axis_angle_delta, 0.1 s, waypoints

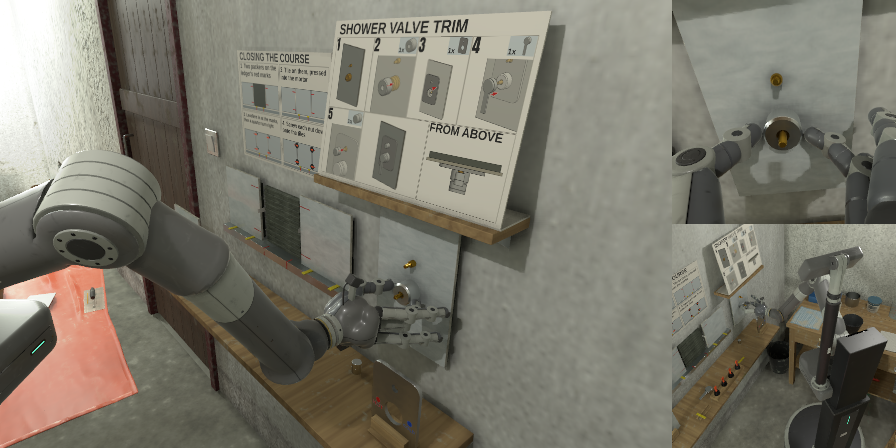R 779 293 271, 75 66 0, 65 -74 -18, 50, tips 0 -38 176, 30 102 173, 0 35 178, -30 104 172. Base. Camera 665 -517 749, -2 93 -37, 100 2 0

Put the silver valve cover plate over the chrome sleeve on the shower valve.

position: -4.6 -5.7 -1.9; rotation: -0.74 -0.67 0.02 5.8; gripper: 12.0; thumb: 0.0 -3.7 0.0; index: 0.0 1.8 -1.2; middle: 0.0 3.9 0.0; ring: 0.0 1.9 -1.5
base: 0.0 0.0 0.0
